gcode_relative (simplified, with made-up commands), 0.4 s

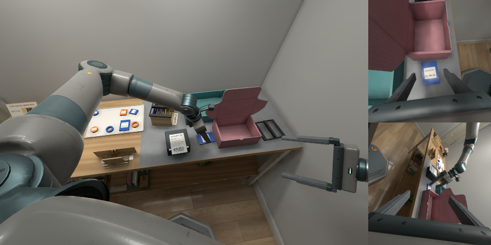R 474 -226 240, 17 84 -52, 60 33 73, 128. L 595 88 64, 22 -32 -92, -82 -57 0, 92. Base. Head 21 51. Camera 125 26 734, 58 23 -78, 36 -93 0

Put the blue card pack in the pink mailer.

T2 G91 G1 X3.7 Y-5.2 Z-29.9
